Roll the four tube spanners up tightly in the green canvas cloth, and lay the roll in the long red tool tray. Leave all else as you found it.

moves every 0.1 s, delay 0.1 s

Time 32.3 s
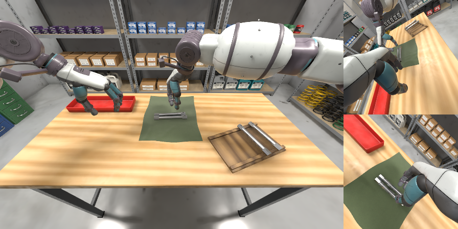C542 R505587366505595469468531590032t522532653i530584655m506584654e615525312 L436573339501600500406501465056t521480653i530404655m506404655e335544254 E500542

R533497483502482503500
R533498482501482503500
R533497483501483503500
R533497483502483504500
R533497483502482504500e530507470
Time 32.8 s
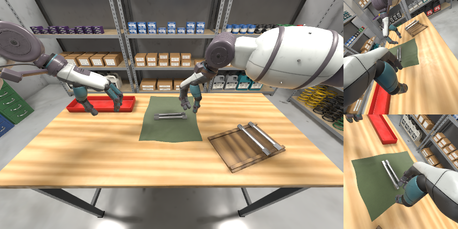C542 R523586357509597476439525576032t522532653i530584655m506584654e633529298 L436573339501600500406501466056t521480653i530404655m506404655e335544254 E500542

R534497483501482503500e528505470
R534497483501482503500e526506470
R533497483501483503500e524506470
R533498483501483503500e522505470
R534497483501482503500
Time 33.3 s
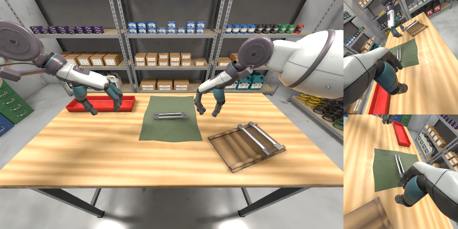C542 R539584349510598482418518555032t522532653i530584655m506584654e649532281 L436573339501600500406501466056t521480653i530404655m506404655e335544254 E500542

R534497483502482503500
R534498483501482503500
R534498484501482502500
R534498484501482502500
R534497483501483503500
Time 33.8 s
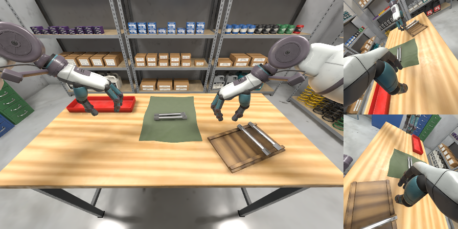C542 R558584339509599491403511523032t522532653i530584655m506584654e658537265 L436574339501600500406501466056t521480653i530404655m506404655e335544254 E500542

R534497483501483503500
R534498483501482502500e510498477
R534498483501482502500
R531499484501483502500
R528503486501484502500
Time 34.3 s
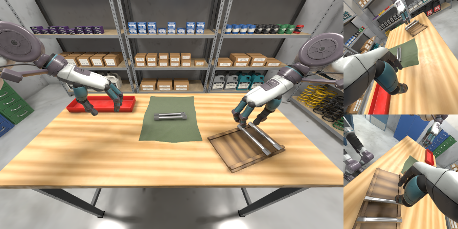C542 R574582331506600496400506494032t522532653i530584655m506584654e665537251 L436573339501600500406501466056t521480653i530404655m506404655e335544254 E500542

R521510491501485502500
R511517496500487502500
R504521498500490501500
R501520500500492500500
R500514500500495500500
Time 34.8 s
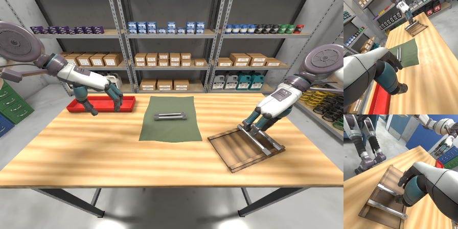C542 R583589326502600500405502468032t522532653i530584655m506584654e666539247 L436573339501600500406500465056t521480653i530404655m506404655e335544254 E500542

R500506500
hold
R500500500
hold
R499502499500498500500
R498505498500495500500
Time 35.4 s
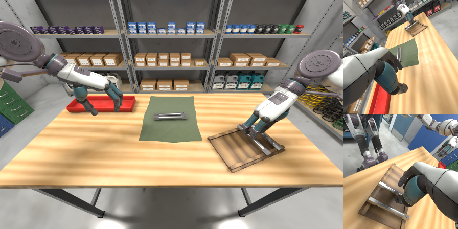C542 R583592327502600500406501465032t522532653i530584655m506584654e666540248 L436573339501600500406500466056t521480653i530404655m506404655e335544254 E500542

R497510498500494500500
R498516499500496500500
R499517499
R500515500e501500499
R500510500
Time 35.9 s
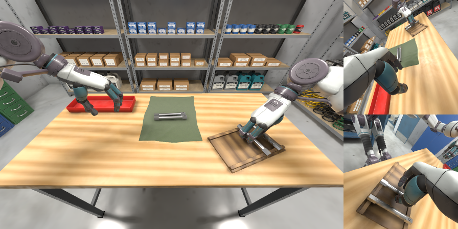C542 R582598326501600500409501459032t522532653i530584655m506584654e665542249 L436573339501600500406500466056t521480653i530404655m506404655e335544254 E500542

hold
R500500500
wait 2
Rt500504500i500495500m500497500
Rt500505500i500494500m500495500
Rt500505500i500494500
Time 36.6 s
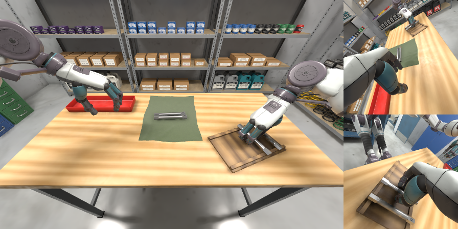C542 R582599326501600500409501459031t522532653i530583655m506584654e665541249 L436572339501600500406500466056t521480653i530404655m506404655e335544254 E500542

Rt500504500i500494500m500495500
Rt499504500i500494500m500495500
Rt499504500i500494500m500495500
Rt500504500i500493500m500495500
Rt500499500i499498499m500495500
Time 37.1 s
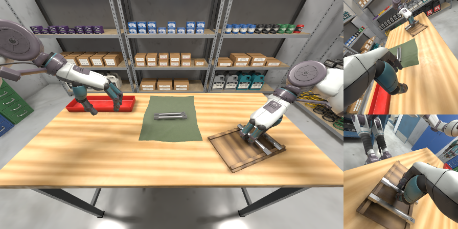C542 R582599326501600500409501459016t521539653i530574655m506576654e665541249 L436572339501600500406500466056t521480653i530404655m506404655e335544254 E500542

Rm500495500
Rm500495500
Rt500502500i500499500m500499500
Rt501509498i500495499m500499499
Rt501516496i500491497m500497498
